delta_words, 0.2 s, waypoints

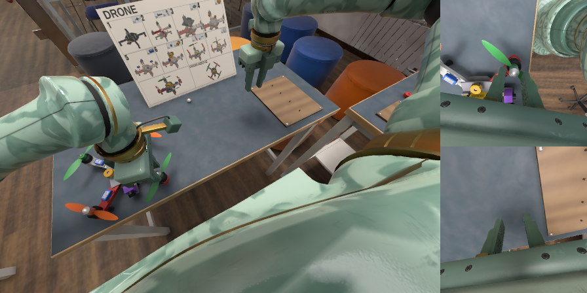R 111 318 416, 0 100 0, 90 0 43, 33. L -160 343 125, 0 100 -1, 29 0 -96, 26. Base. Head -29 60. Camera 436, 0 87 50, 100 0 0

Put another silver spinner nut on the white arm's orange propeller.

R left 34 down 3 away 7 ccw 23 tipleft 1 L left 20 up 37 near 8 ccw 10 open 6 B500500500 E501500
